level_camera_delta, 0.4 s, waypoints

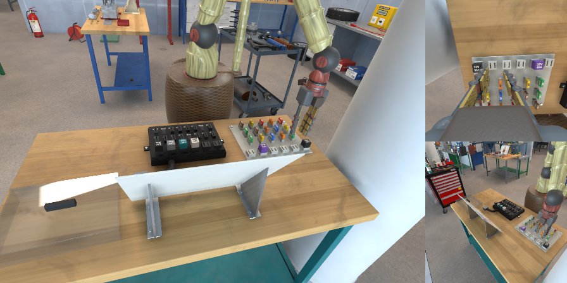R 387 504 763, -1 100 -1, -96 -1 -26, 36. Camera 606, 5 61 79, 100 -9 0

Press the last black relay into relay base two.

R559527510500500499500
